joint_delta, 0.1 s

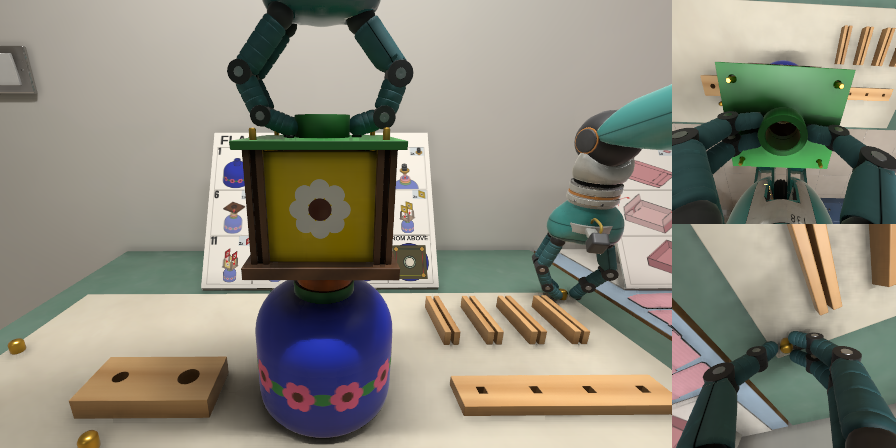R joints 89 46 -91 36 102 -64 -60, 662 -367 31, 12 -5 -99, 37 93 0, 11, tips 0 -15 145, 12 13 146, -12 14 146. L joints 112 39 -72 87 -79 95 -17, 482 10 271, -1 -1 -100, 0 -100 1, 40, tips 0 29 130, 12 -28 130, -12 -28 130. Torso joints 453. Base. Head 0 17. Camera 199 0 282, 96 0 -30, 0 -100 0

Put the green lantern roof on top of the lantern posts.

R501501500502500500501493t500504500i500496500m500495500 L509501505495507509498506t500502500i500496500m500496500 B500500500
